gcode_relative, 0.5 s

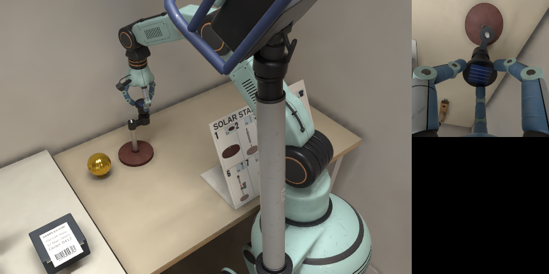R 557 32 215, 0 0 -100, 93 -37 0, 49, tips 0 -33 146, 28 16 146, -28 17 146. Base. Camera -309 697 1020, 49 -56 -67, -75 -66 2

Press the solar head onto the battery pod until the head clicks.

G91 G1 X0.3 Y0.1 Z-9.6 A0.0 B0.0 C0.0 S34.5
M100 (index) 0.4 1.1 0.1
M100 (middle) -0.9 -0.7 0.4
